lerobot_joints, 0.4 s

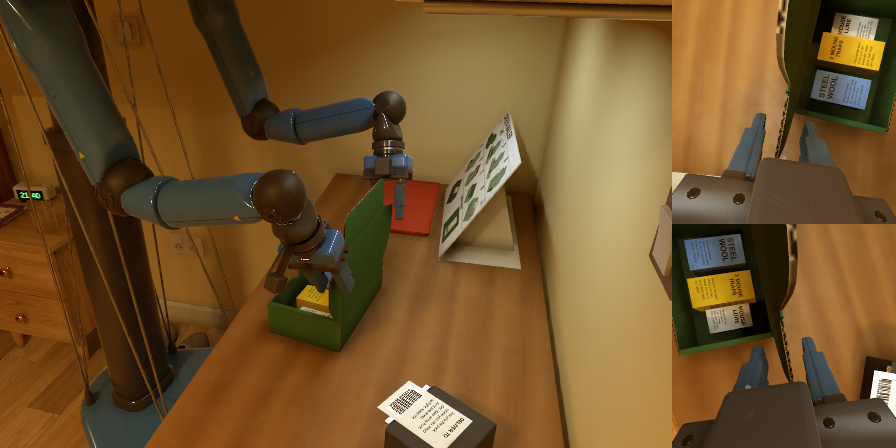R joints 3 18 88 27 -97 -91, 579 -145 171, 16 44 -88, 98 0 18, 38. L joints 2 15 92 26 -95 -84, 570 136 172, 20 -43 -88, -98 -9 -18, 38. Torso joints 753. Base. Camera 899 -816 679, -38 80 -47, 90 43 0
{"right_j1.pos": 3.5, "right_j2.pos": 18.0, "right_j3.pos": 88.5, "right_j4.pos": 27.0, "right_j5.pos": -96.8, "right_j6.pos": -90.6, "right_grip.pos": 41, "left_j1.pos": 2.1, "left_j2.pos": 15.4, "left_j3.pos": 92.4, "left_j4.pos": 26.2, "left_j5.pos": -95.4, "left_j6.pos": -84.1, "left_grip.pos": 41, "t1.pos": 752.7, "forward.pos": 0.0, "left.pos": 0.0, "turn_left.pos": 0.0}

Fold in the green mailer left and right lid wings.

{"right_j1.pos": 3.4, "right_j2.pos": 17.9, "right_j3.pos": 88.2, "right_j4.pos": 27.1, "right_j5.pos": -96.3, "right_j6.pos": -90.9, "right_grip.pos": 34, "left_j1.pos": 2.0, "left_j2.pos": 15.4, "left_j3.pos": 92.0, "left_j4.pos": 26.2, "left_j5.pos": -95.1, "left_j6.pos": -84.3, "left_grip.pos": 34, "t1.pos": 752.7, "forward.pos": 0.0, "left.pos": 0.1, "turn_left.pos": 0.0}
